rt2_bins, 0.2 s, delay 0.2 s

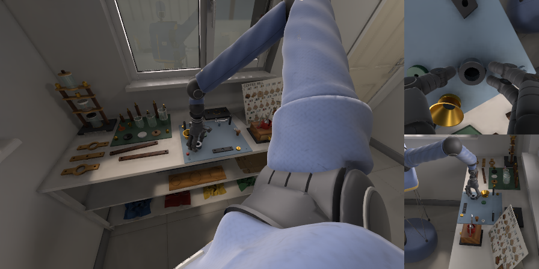R 582 -420 30, 0 1 -100, -35 94 1, 59, tips 0 -41 170, 15 41 172, -15 41 172. Base. Camera 119 -62 629, 57 -48 -66, -65 -76 0

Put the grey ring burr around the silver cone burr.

0 128 128 128 128 128 128 176 128 131 127 128 125 126 128 125 126 128 128 128
